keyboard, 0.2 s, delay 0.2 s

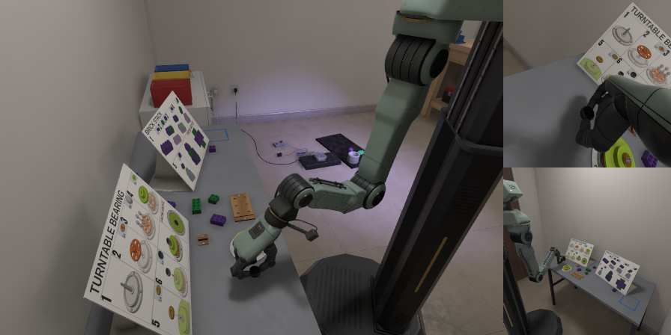R 8 675 483, 0 100 0, -91 0 -41, 14, tips 23 33 128, 23 79 131, 8 53 81, -13 48 72. Base. Camera 716, 0 56 83, 100 0 0

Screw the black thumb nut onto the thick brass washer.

> a4 r2 w26 q8 x14 thumb 0 2 -1 index 0 -1 0 middle 0 1 -1 ring 0 0 -1
